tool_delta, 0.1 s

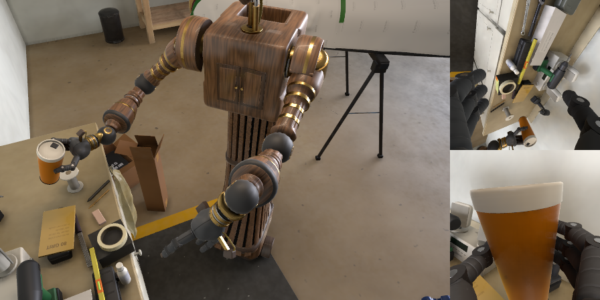R -619 877 825, -62 -17 -76, -68 -37 64, 69, tips 0 -46 144, 23 42 146, 0 41 146, -23 39 147. L -98 786 438, -60 79 -8, -62 -53 -57, 104, tips 0 62 145, 23 -60 147, 0 -60 147, -23 -59 147. Camera 1165, 0 70 71, 100 -1 0

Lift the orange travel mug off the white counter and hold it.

R518446506522504498485t500550483i500470494m500471494r500471493 L500501499500500500501t500500500i500500501m500500500r500500500
